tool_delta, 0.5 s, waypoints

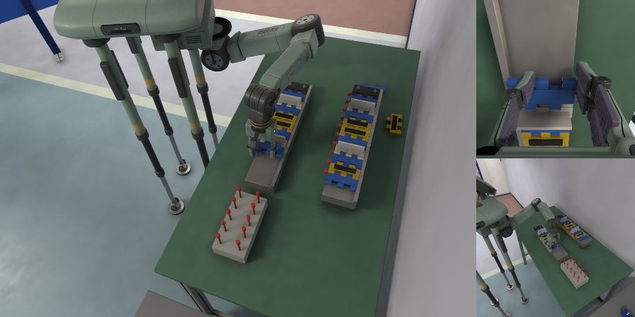R -8 969 716, 0 100 1, -93 0 37, 53. Base. Camera 1035, -8 81 58, 100 9 0

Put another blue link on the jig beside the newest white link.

R498500512500501500491 B500500500
